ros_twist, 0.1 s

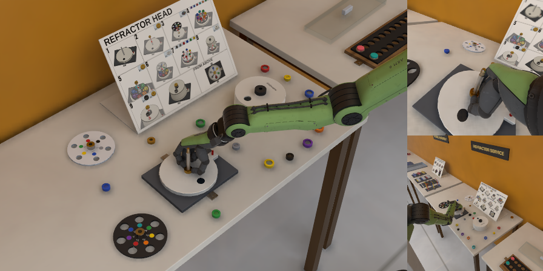R 674 -329 22, 23 26 -94, 63 -77 -6, 10, tips 18 29 106, 18 63 108, 6 45 66, -10 42 59. Base. Camera 916 793 1286, -17 -69 -70, -97 23 1

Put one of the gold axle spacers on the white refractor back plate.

twist: {linear: {x: 0.000, y: 0.000, z: 0.000}, angular: {x: 0.00, y: 0.00, z: 0.00}}
gripper: {position: 0.008}
thumb: {thumb_x: -0.009, thumb_y: -0.013, thumb_z: 0.010}
index: {index_x: -0.007, index_y: 0.019, index_z: 0.008}
middle: {middle_x: 0.000, middle_y: 0.000, middle_z: 0.000}
ring: {ring_x: 0.000, ring_y: 0.000, ring_z: 0.000}
cmd_vel: {linear: {x: 0.000, y: 0.000}, angular: {z: 0.00}}
